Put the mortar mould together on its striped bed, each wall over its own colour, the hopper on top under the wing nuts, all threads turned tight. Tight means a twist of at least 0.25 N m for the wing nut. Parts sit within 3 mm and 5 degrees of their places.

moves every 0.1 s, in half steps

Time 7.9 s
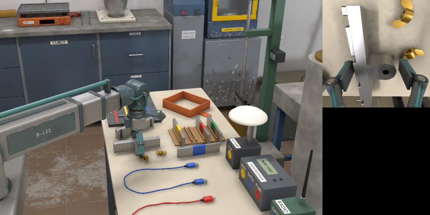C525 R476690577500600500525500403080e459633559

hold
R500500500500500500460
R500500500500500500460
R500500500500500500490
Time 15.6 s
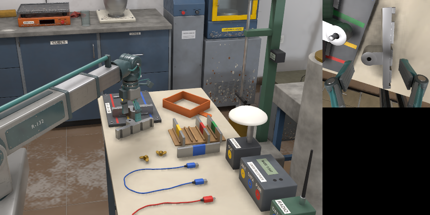C525 R468680620500600500561500421080e455624599

hold
R500522500
R502544499
R502560499
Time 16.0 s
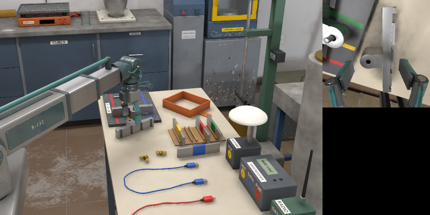C525 R468684620500600500561500421080e455626599

R502560499
R500542500
hold
hold
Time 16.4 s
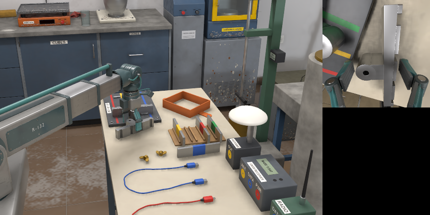C525 R468690620500600500561500421080e455633599

R500502500500498500460
R500500500500498500460
R500500500500500500460
R500500500500500500460
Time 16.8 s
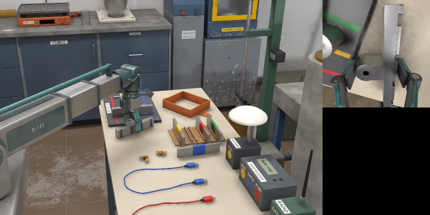C525 R468690620500600500562500421065e455633599

R500500500500500500460
R500500500500500500490
R500500500500500500490
R500500500500500500490
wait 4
R500472500
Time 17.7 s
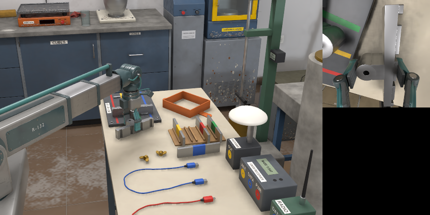C525 R468690620500600500562500421064e455633599

R500438500
R499392506
R497360517499504498500
R492358552499510498500
